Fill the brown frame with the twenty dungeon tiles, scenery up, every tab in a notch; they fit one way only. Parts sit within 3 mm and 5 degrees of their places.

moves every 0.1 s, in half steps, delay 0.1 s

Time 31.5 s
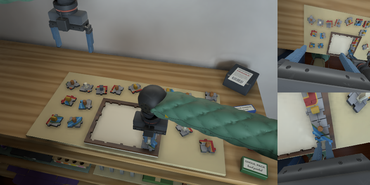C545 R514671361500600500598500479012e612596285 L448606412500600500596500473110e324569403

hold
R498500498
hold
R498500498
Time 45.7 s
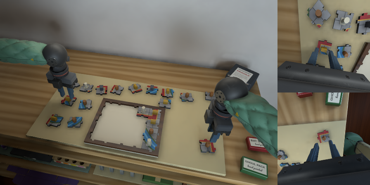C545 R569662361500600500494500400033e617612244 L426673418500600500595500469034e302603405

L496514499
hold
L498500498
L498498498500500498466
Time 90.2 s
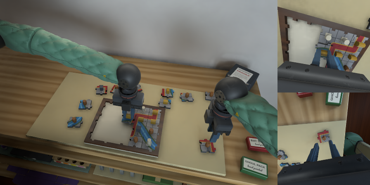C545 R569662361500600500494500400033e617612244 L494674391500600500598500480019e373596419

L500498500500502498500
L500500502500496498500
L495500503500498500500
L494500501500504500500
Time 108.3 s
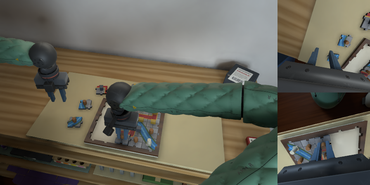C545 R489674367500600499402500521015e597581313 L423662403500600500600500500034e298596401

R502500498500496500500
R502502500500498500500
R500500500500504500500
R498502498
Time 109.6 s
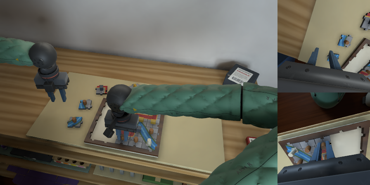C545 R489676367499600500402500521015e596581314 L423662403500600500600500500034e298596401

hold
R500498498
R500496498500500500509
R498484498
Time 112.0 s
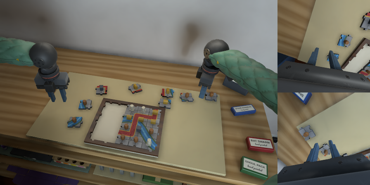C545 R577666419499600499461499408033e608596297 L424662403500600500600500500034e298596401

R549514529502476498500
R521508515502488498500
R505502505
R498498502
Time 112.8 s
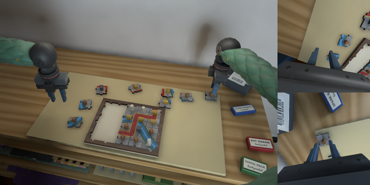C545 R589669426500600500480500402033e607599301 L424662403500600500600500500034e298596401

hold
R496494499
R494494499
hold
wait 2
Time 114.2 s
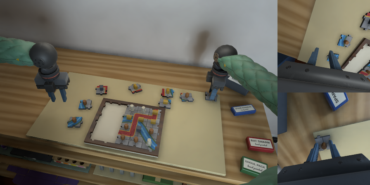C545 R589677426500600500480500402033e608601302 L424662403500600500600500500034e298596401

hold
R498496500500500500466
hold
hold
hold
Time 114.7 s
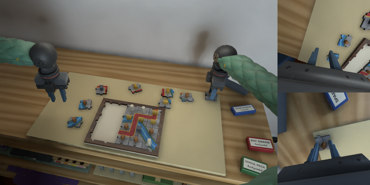C545 R588677426500600500480500402021e608602302 L424662403500600500600500500034e298596401

hold
hold
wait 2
R498478498
R497458497
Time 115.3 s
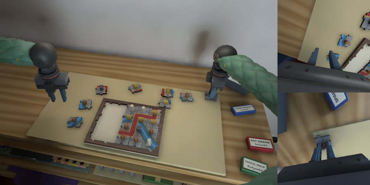C545 R588677426500600500480500402015e608602302 L424662403500600500600500500034e298596401

R486438497
R471430493e489474512
R433448487e488476516
R398472479e490486518
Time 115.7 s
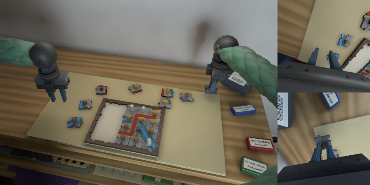C545 R584665426500600500480500402015e607597301 L424662403500600500600500500034e298596401

R377492474e488490524
R365496471e484490533
R359498470e481488539
R359496470e475482546
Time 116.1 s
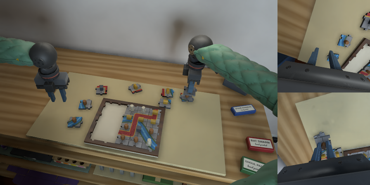C545 R557664420500600500480500402015e605594303 L424662403500600500600500500034e298596401

R359496470
R359496472
R355498471e460482567
R357498470e455478570
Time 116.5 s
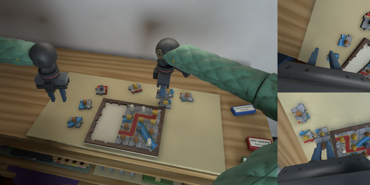C545 R526664414500600500480500402015e601589311 L424662403500600500600500500034e298596401

R359496470e451480573
R363498471e446484576
R381506475e447490572
R406514479500502502500e455498562
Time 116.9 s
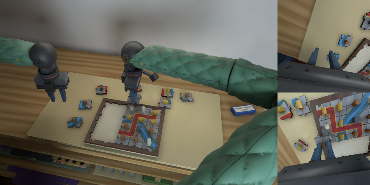C545 R496664408501600500480500402015e591584325 L423662403500600500600500500034e298596401

R440524486
R471530491
R493528496
R498522498
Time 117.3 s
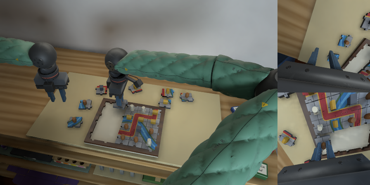C545 R485670406500600500479500402015e584583334 L423662403500600500600500500034e298596401

R500512498
R500504498
hold
hold
hold
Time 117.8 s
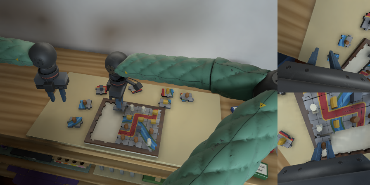C545 R484673406500600500479500402015e584585335 L423662403501600500600499500034e298596401

R502498498
R505500497
hold
hold
hold
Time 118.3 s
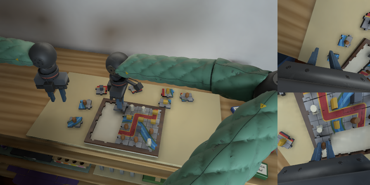C545 R485673406500600500479500402015e585586335 L423662403500600500600500500034e298596401

R500500498
R498502498500498498500
R498502498
R498500498500498500500
R501500496500500500500
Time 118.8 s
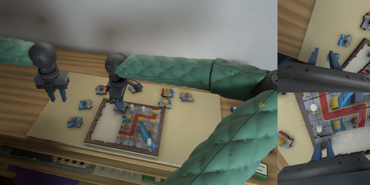C545 R485674406501600500480500402015e584586335 L423662403500600500600500500034e298596401

R501500494500504500500
R503500497500502500500
R504500499500496502500
R502500500500498502500
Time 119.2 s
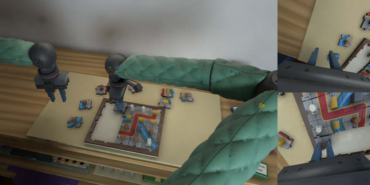C545 R485674406501600500479500402015e584586335 L423662403501600500600499500034e298596401

R500500500500504500500
R498502500
R498502498
R500506498502498500500
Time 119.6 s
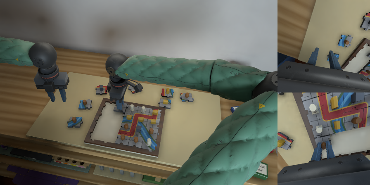C545 R485675406500600500479500402015e584587336 L423662403500600500600500500034e298596401

R501506496
R501502496500500500500
hold
hold
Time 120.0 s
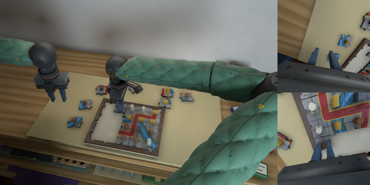C545 R485676406500600500479500402015e585587336 L423662403500600500600500500034e298596401

R500498498500500500510
R500498498500500500509
hold
hold
R500488498500500500509
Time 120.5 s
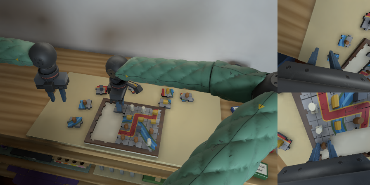C545 R485676406500600500479500402024e585587336 L423662403500600500600500500034e298596401

R500470498e494488501
R500450498e495478495 L504498499
R503434497e498478491 L510498502
R516440491500508500500 L529502509
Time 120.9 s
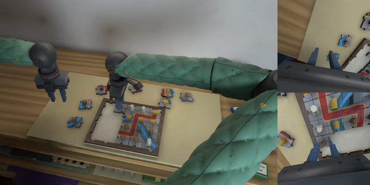C545 R485670406500600500479500402033e584584334 L424662403500600500600500500034e298596401

R541464481500518500500 L555508521
R573486469500530500500 L573514529e579500540
R601496459500542500500e557512419 L581514531e585500540
R618496451500550500500e563516403 L570516526e574506533
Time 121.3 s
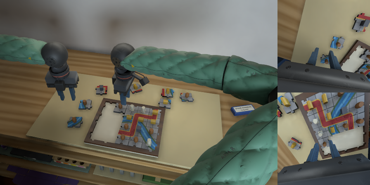C545 R493662402500600500467500406033e590581325 L434665407500600499600500500034e309596407

R623494448500554500500e563524395 L547518517e555514527
R618498449500554500500e556530396 L524516510
R618498451500554500500e551534395 L509510504
R620498451498552500500e544536397 L500504500
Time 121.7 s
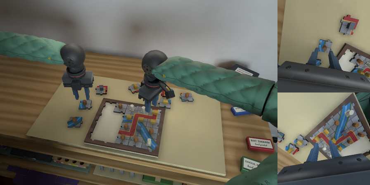C545 R520662392500600501433500426033e604586300 L445669412500600500600500500034e320596411

R620496451498552498500e537538400
R620496449498552498500e530542402
R618496451500552498500e526546401
R617496453500552500500e521548406
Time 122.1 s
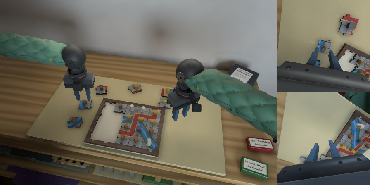C545 R547662381500600500409500458033e613594274 L446670412500600500600500500034e320597412

R611498455498550500500e514542419
R590498463498540498500
R565496474498528498500
R537496484498518498500
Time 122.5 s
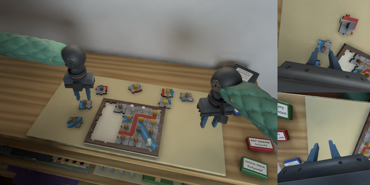C545 R570662371499600500400499493033e617605253 L446670412500600500600500500034e320597412

R514496493
R502496498
hold
hold
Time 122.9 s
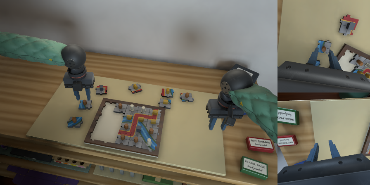C545 R576662369500600500400500501033e617607250 L446670412500600500600500500034e320597412

hold
hold
R496496499
R494496499
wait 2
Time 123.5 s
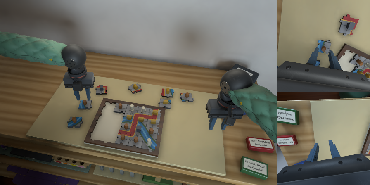C545 R575662369500600500400500501033e617607250 L446670412500600500600500500034e320597412

hold
L498508500
L498520500
L498530500
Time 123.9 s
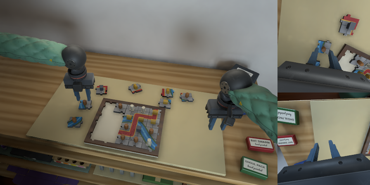C545 R575662369500600500400500501033e617607250 L446671412500600500600500500034e320597412

L497532497
L497522497
L498512500
hold
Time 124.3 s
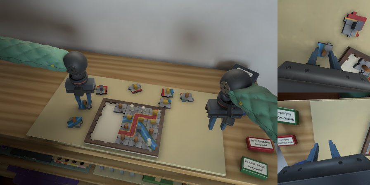C545 R575662370500600500400500501033e617607250 L445677412500600500600500500034e321601413

hold
L498496498500500500466
L498498498
hold
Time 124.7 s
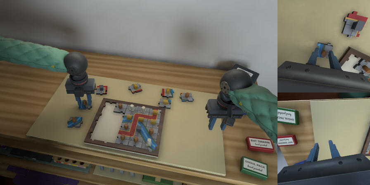C545 R575662369500600500400500501033e617607250 L446678412500600500600500500026e321601413

hold
hold
hold
L496480499
L498460498500498500500
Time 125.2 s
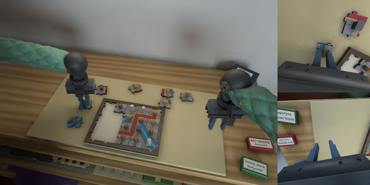C545 R575662369500600500400500501033e617607250 L446677412500600500600500500016e321602413

L505438495500492500500e511470498
L514432491500482500500e523460499
L537450480500458500500
R498496500 L563474467500432500500
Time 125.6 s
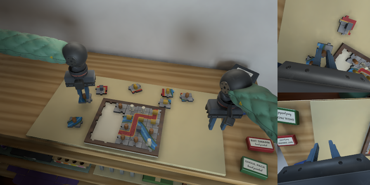C545 R575662369500600500400500501033e617607250 L448665411500600500599500511016e322595412

L579492458500416500500e596474520
L586498456500410500500e603470517
L586496454500406500500e606472514
L584498455500406498500e605476509
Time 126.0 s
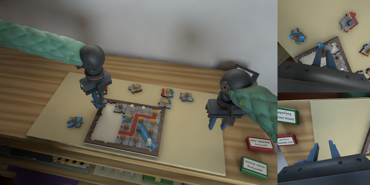C545 R575662370500600500400500501033e617607250 L466664402499600500573501568016e340588415

L572506461500418498500
L557514468500436498500
L533524479500458498500
L517530489500478500500
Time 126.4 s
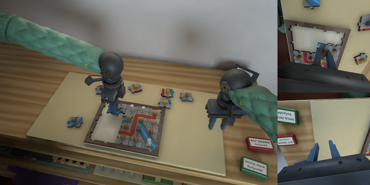C545 R575662370500600500400500501033e617607251 L481666394500600500526500596016e358583416

L505530497
L498522500
L496512499500500498500
hold
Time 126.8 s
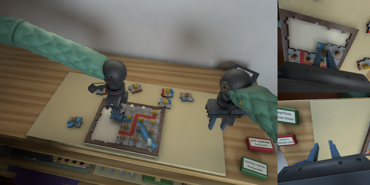C545 R575662370500600500400500501033e617607251 L482673394500600500521500598016e362586417

L498498498
hold
hold
L498498500
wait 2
L497500497
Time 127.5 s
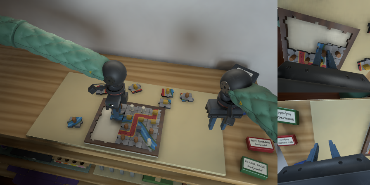C545 R575662370500600500400500501033e617607250 L482673394500600500520500598016e362586417

L497502497502500500500
L496502499
L496500499500498500500
L497500497500500500500
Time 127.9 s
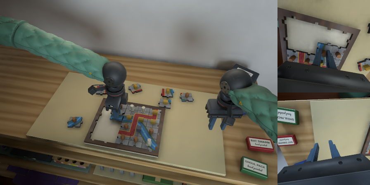C545 R575662370500600500400500501033e617607250 L482674394500600501520500598016e362586417

L498498498500504500500
L500498498500502500500
L500498498500496500500
L498500500500498500500e510502500
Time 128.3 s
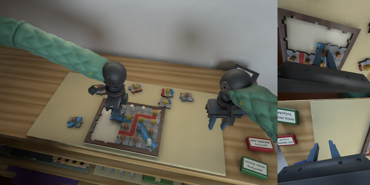C545 R575662370500600500400500501033e617607250 L482674394500600500521500598016e362587417

L498500502500504500500
L496500499
L497502497500500498500
L498506498500498498500
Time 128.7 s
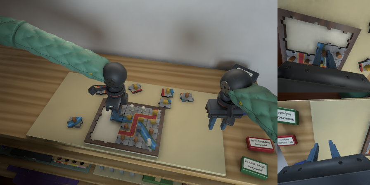C545 R575662370500600500400500501033e617607250 L482675394500600500522500598016e363586417

L498506500
hold
L497498497
hold
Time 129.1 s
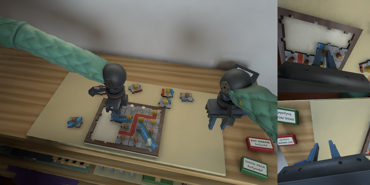C545 R575662370500600500400500501033e617607250 L482676394500600500521499598016e363587417

hold
L498498500500500500510
L498498500500500500509
hold
hold
